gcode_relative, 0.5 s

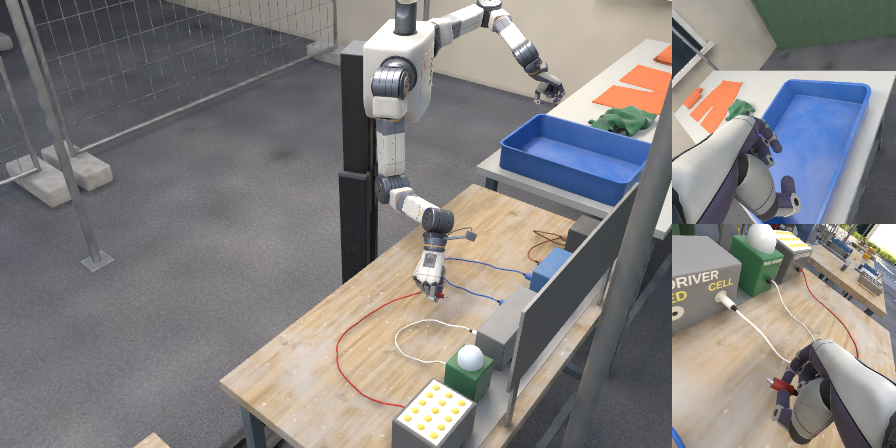R 341 -618 45, 18 -1 -98, -12 -99 -1, 1, tips 17 35 105, 19 56 108, 7 45 63, -10 42 56, -22 42 51. L 521 298 271, 5 -8 -100, -83 -56 0, 20, tips 16 -23 106, 17 -71 108, 6 -44 74, -10 -40 66, -21 -39 60. Base. Camera 574 -1915 1221, -31 76 -57, 93 36 -3

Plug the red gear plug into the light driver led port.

T1 G91 G1 X26.2 Y-0.5 Z-7.0 A-0.3 B0.0 C-10.6 S0.0
T2 G91 G1 X0.0 Y0.0 Z0.0 A0.0 B0.0 C0.0 S20.0
